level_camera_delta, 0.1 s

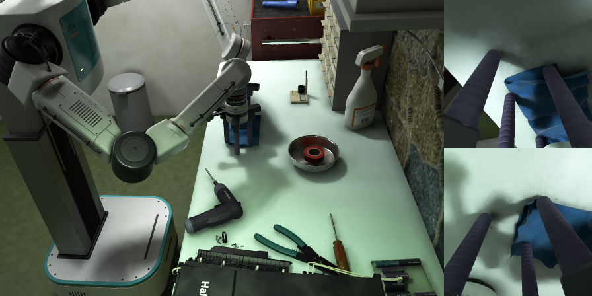R -7 793 1053, -2 100 -4, -82 1 58, 70. L -5 793 1242, -4 100 4, 96 5 -27, 66. Camera 808, -4 61 79, 100 7 0

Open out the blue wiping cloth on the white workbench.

R499502500500500500499 L498502502500500501499
